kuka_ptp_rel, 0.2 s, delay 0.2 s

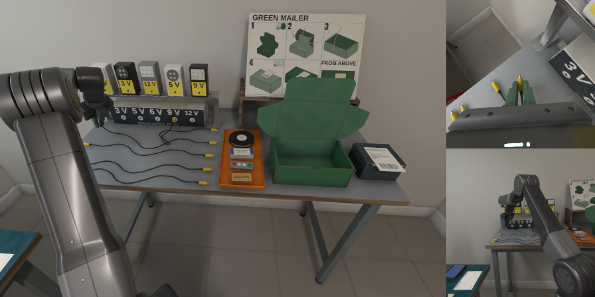R joints 18 52 43 11 62 -27, 763 -262 68, 42 4 -91, 10 -100 0, 10. Torso joints 283. Base. Head -47 39. Camera -109 -64 536, 53 -57 -63, -73 -68 0

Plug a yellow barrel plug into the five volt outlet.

PTP_REL {A1 0.40, A2 -1.30, A3 3.22, A4 -5.21, A5 -2.41, A6 12.69}
GRIP(0.0)
